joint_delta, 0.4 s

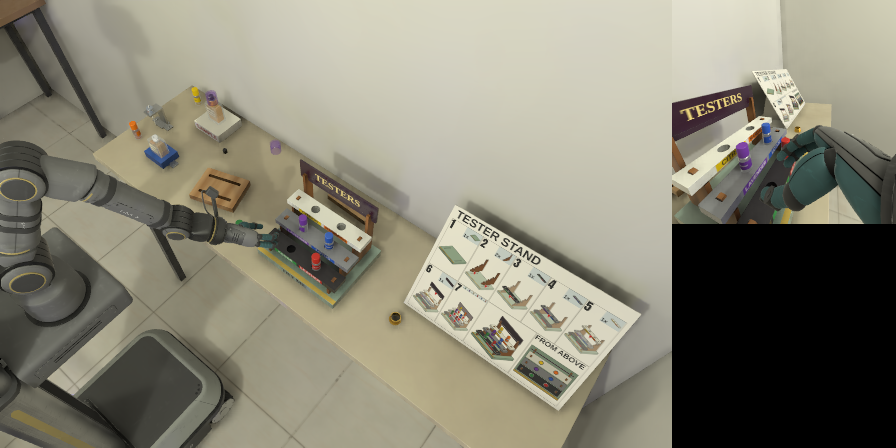R joints 22 17 -12 126 20 -23 50, 477 -287 153, 74 -1 -67, 2 -100 3, 36, tips 13 15 105, 18 63 105, 4 64 105. Torso joints 583. Base. Camera 56 -833 1171, 44 35 -83, 62 -78 0

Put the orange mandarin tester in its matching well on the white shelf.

R288402516628855370263499t500500500i500500500m500500500 B500500500
